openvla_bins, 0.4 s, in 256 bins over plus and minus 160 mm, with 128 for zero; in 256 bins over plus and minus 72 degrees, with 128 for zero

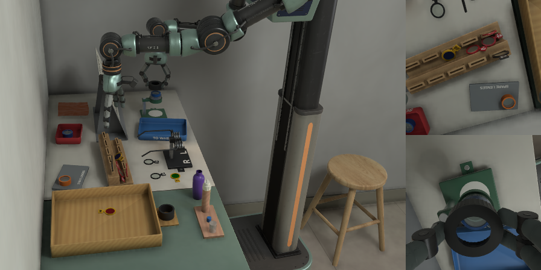R -194 -212 2183, -6 87 50, 100 5 3, 46, tips 0 -33 145, 12 30 146, -12 31 146. L -295 -72 1757, -5 87 50, -15 49 -86, 126, tips 0 75 145, 12 -74 147, -12 -74 147. Base. Camera 1065, 6 -87 -50

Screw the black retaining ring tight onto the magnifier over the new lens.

128 130 128 128 127 127 64 128 128 128 128 128 128 128 128 128 128 128 128 128 128 128 255 128 128 128 128 128 128 128 128 128 128 128 128
